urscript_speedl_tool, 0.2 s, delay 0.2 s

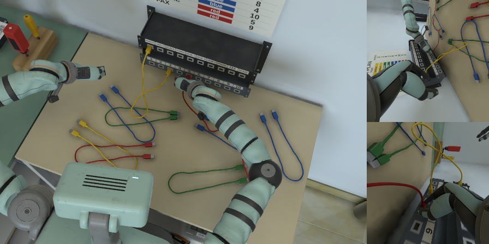R 48 1113 684, 22 68 70, -94 -5 34, 8, tips 17 25 104, 13 54 106, 6 38 52. L -243 975 628, 1 74 67, -100 0 1, 13, tips 13 -21 104, 13 -58 105, 6 -36 62. Base. Camera 1219, 3 91 42, 100 -3 0

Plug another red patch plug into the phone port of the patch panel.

speedl(in_tool([0.009, -0.008, -0.075, 0.09, 0.03, 0.04]), a=5) # right
rq_move(211) # right
set_thumb([-0.006, -0.002, 0.000]) # right
set_index([0.000, 0.000, 0.000]) # right
set_middle([-0.003, -0.002, 0.014]) # right
speedl(in_tool([0.000, 0.000, 0.000, 0.00, 0.00, 0.00]), a=5) # left
rq_move(213) # left
set_thumb([0.000, 0.000, 0.000]) # left
set_index([0.000, 0.000, 0.000]) # left
set_middle([0.000, 0.000, 0.000]) # left
set_base([0.000, 0.000, 0.00])
